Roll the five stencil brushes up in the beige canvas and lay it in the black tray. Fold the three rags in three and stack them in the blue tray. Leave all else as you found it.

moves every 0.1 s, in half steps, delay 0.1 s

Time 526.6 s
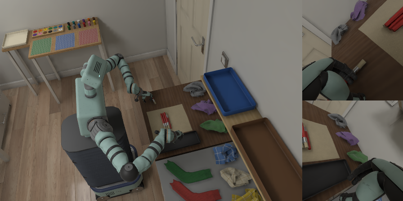C550 R511838447500600500576500565028t512519605i518560606m504560605e449784374 L461871558501600500407501463030t512482605i518439605m503439605e409812617

L498484502
L501488504500498500500
L505492509
L508494513
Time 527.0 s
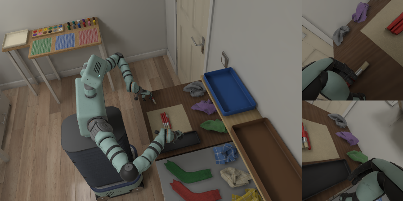C550 R511838447500600500576500565028t512519605i518560606m504560605e449784374 L461868559501600500407501463030t512482605i518439605m503439605e409811617

L514494518
L519494523
L522494527500498500500
L524496530
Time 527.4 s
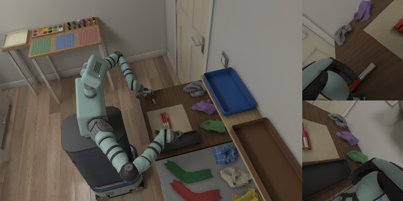C550 R511838447500600500576500565028t512519605i518560606m504560605e449784374 L465868562500600500407500463030t512482605i518439605m503439605e408808618

L524498530e499482506
L515496520
R498496500
hold
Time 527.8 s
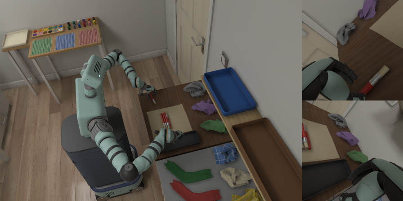C550 R511838447500600500576500565028t512519605i518560606m504560605e449784374 L470868568500600500408500462030t512482605i518439605m503439605e407805620

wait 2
L498498500
L498500500
L498500498
hold
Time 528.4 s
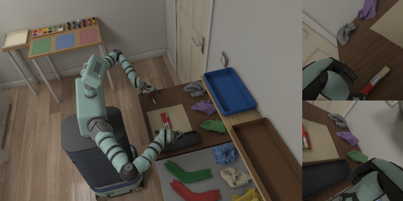C550 R511838447500600500576500565028t512519605i518560606m504560605e449784374 L470868568500600500408500462030t512482605i518439605m503439605e407805620

hold
hold
L498504500
L498512500
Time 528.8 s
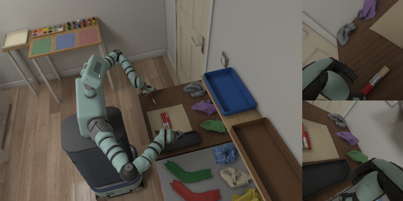C550 R511838447500600500576500565028t512519605i518560606m504560605e449784374 L470868568500600500408500462030t512482605i518439605m503439605e407805619

L498514500
L500514500
L498514502
L498514502
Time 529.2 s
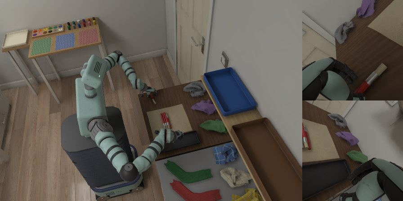C550 R511838447500600500576500565028t512519605i518560606m504560605e449784374 L470872568500600500408500462030t512482605i518439605m503439605e407807619

L498514500
L498514500
hold
L498500500
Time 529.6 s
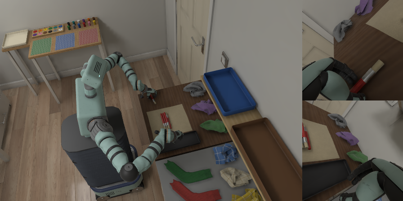C550 R511838447500600500576500565028t512519605i518560606m504560605e449784374 L470875568500600500408500462030t512482604i518439605m503439605e407809618

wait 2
Lt501494500i500504500m500505500
hold
Li500504500m500505500
Lt500494500i500504500m500505500
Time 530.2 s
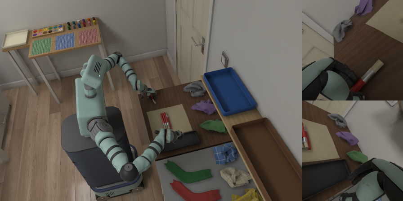C550 R510838447500600500576500565028t512519605i518560606m504560605e449784374 L470875568500600500408500462023t513479605i518443605m503444605e407810618

Li500504500m500505500
Lt500495500i500504500m500505500
Lt500493500i500504501m500505500
Lt500493499i500504500m500505500
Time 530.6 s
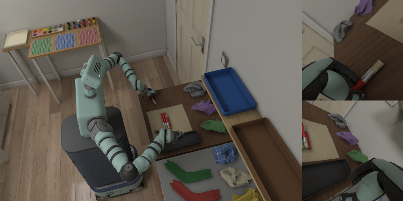C550 R511838447500600500576500565028t512519605i518560606m504560605e449784374 L470875568500600500408500462016t512476605i518447605m503449605e407810618

Lt500492499i500505500m500506500
Lt500497499i500507499m500501499
Lt500496499i500502500m500502499
Lt501491497i500503498m500503498
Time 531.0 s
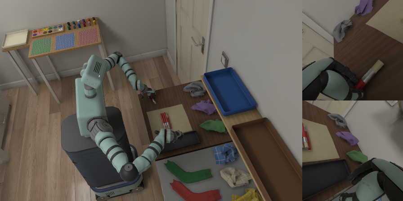C550 R511838447500600500576500565028t512519605i518560606m504560605e449784374 L470875568500600500408500462011t512475605i518451606m503451606e407809618

Lt501485495i499506497m500505498
Lt502482494i499508496m500506497
Lt502484495
hold
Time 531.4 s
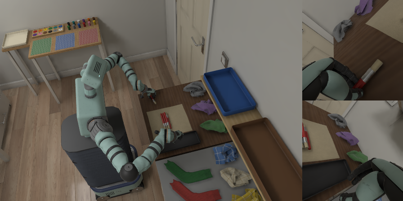C550 R511838447500600500576500565028t512519605i518560606m504560605e449784374 L470875568500600500408500462009t513473605i517451605m503452605e407810618

Lm501506498
Lt501484495
hold
hold
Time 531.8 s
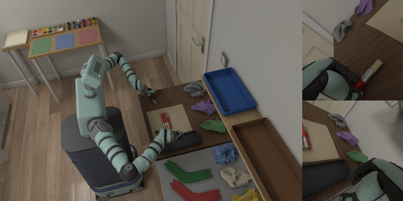C550 R511838447500600500576500565028t512519605i518560606m504560605e449784374 L470875568500600500408500462009t513473605i517451605m504452606e407810618

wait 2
L498486500
L500474498
L501468496
L501470494500500498500
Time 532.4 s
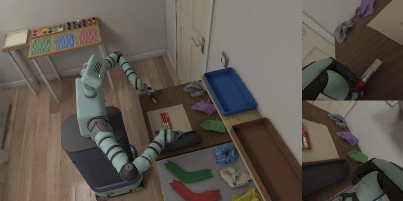C550 R511838447500600500576500565028t512519605i518560606m504560605e449784374 L470872568500600500408500462009t513473605i517451605m504452606e407808619

L504472488501500494500
L507474479503502492500
L511476467505504491500
L515476456504506488500e535514479
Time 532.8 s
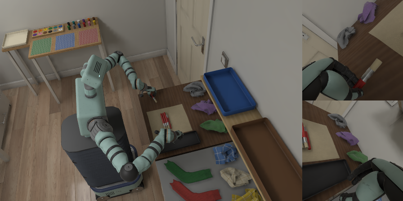C550 R511838447500600500576500565028t512519605i518560606m504560605e449784374 L472866563506600502407506463009t513473605i517451605m504452606e411808617

L518478446504506488500e542518472
L521480440503504490500e548524464
L521482438503504490500e548526459
L521484438504506488500e547526456
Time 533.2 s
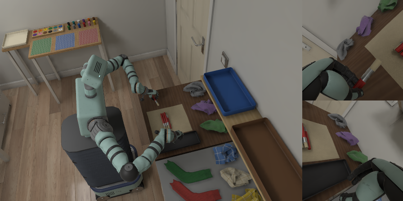C550 R511838447500600500576500565028t512519605i518560606m504560605e449784374 L477862550513599505407514467009t513473605i517451605m504452606e421813610

L519488440504506488500e541526455
L516492446504504488500e537524455
L514494447503504490500
L515496450501504490500
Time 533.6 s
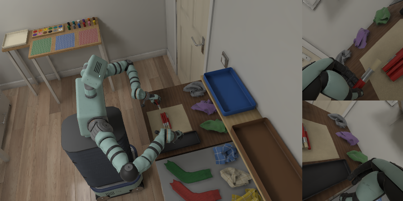C550 R511838447500600500576500565028t512519605i518560606m504560605e449784374 L481860539521598507407522470009t513473605i517451605m504452606e427817602

L515498450501504490500
L513500449501504492500
L514500447501504490500e527512453
L513500449501504490500
